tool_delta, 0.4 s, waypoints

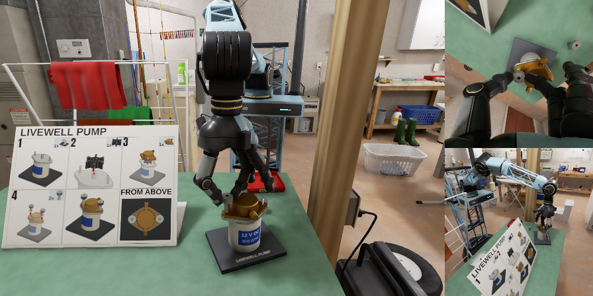R 7 280 461, 0 100 -1, 82 0 57, 21, tips 0 -23 175, 30 95 177, 0 21 178, -30 99 175. Base. Camera 1316, 0 36 93, 100 1 0

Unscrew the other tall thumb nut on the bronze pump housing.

R501500500500500452501t500499500i500500500m500501500r500500500 B500500500
